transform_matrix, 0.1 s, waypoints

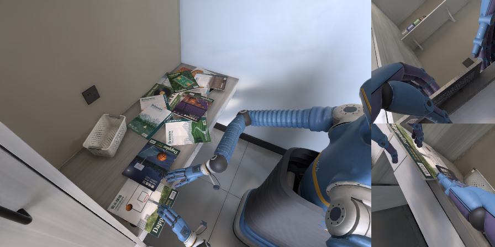R 626 259 709, 20 11 -97, 84 49 22, 31, tips 62 120 84, 27 161 111, 4 172 117, -18 163 112. L 651 452 744, 95 -13 -27, -27 3 -96, 66, tips 15 5 142, 23 -77 143, 6 -76 142, -10 -77 137. Camera 433 611 1643, 34 -58 -74, -87 -50 -1
right matrix: -0.504 0.841 0.198 0.626 0.864 0.492 0.106 0.259 -0.008 0.224 -0.975 0.709; gripper: 0.031; thumb: 0.062 0.120 0.084; index: 0.027 0.161 0.111; middle: 0.004 0.172 0.117; ring: -0.018 0.163 0.112
left matrix: -0.130 -0.267 0.955 0.651 -0.992 0.032 -0.126 0.452 0.003 -0.963 -0.269 0.744; gripper: 0.066; thumb: 0.015 0.005 0.142; index: 0.023 -0.077 0.143; middle: 0.006 -0.076 0.142; ring: -0.010 -0.077 0.137

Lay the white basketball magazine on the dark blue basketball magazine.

right matrix: -0.501 0.846 0.179 0.625 0.865 0.491 0.102 0.259 -0.002 0.206 -0.978 0.706; thumb: 0.062 0.121 0.084; middle: 0.004 0.172 0.118; ring: -0.019 0.158 0.117
left matrix: -0.129 -0.270 0.954 0.653 -0.992 0.033 -0.125 0.453 0.002 -0.962 -0.272 0.743; gripper: 0.055; thumb: 0.015 -0.001 0.143; index: 0.023 -0.069 0.142; middle: 0.006 -0.070 0.142; ring: -0.010 -0.070 0.137
